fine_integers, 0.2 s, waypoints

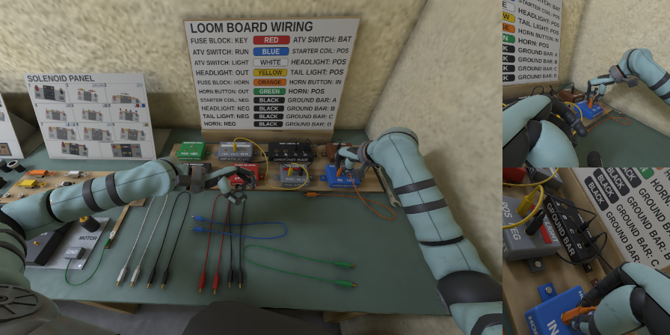R 587 -143 65, 3 -5 -100, 83 56 0, 0, tips 10 33 104, 14 50 105, 5 38 53. L 382 94 147, -28 -84 -47, -94 34 -6, 12, tips 14 -22 91, 15 -56 91, 5 -37 62. Base. Head 14 43. Camera 120 21 545, 64 18 -74, 24 -97 -2
58704,-14301,6457,14446,27348,-391,0,1027,3265,10426,1394,4962,10529,514,3776,5309,38163,9416,14680,12049,-17943,7983,1180,1450,-2209,9068,1461,-5642,9104,534,-3656,6247,0,0,0,2427,7510

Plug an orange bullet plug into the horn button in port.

58600,-14393,6203,14449,27323,-379,0,1727,6565,8576,1994,1862,8729,511,3758,5357,38132,9413,14664,12050,-17951,7983,1213,1453,-2201,9069,1459,-5642,9098,535,-3659,6261,-1,0,-2,2424,7510
